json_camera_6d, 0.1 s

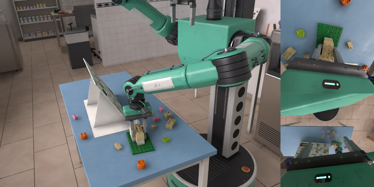R 189 -325 1065, 6 90 43, 56 33 -76, 110. L -5 160 1018, 7 90 43, -97 16 -17, 41. Base. Camera 645, -6 -90 -43
{"right": {"position": [0.189, -0.325, 1.065], "rotation": [0.827, -0.290, 0.481, 0.558, 0.327, -0.763], "gripper": 0.110}, "left": {"position": [-0.005, 0.160, 1.018], "rotation": [0.220, 0.405, -0.887, -0.973, 0.158, -0.169], "gripper": 0.041}, "base": [0.000, 0.000, 0.000]}

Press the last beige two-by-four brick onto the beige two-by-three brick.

{"right": {"position": [0.190, -0.325, 1.065], "rotation": [0.827, -0.290, 0.482, 0.558, 0.327, -0.762], "gripper": 0.110}, "left": {"position": [-0.006, 0.155, 1.015], "rotation": [0.221, 0.406, -0.887, -0.973, 0.158, -0.170], "gripper": 0.041}, "base": [0.000, 0.000, 0.000]}
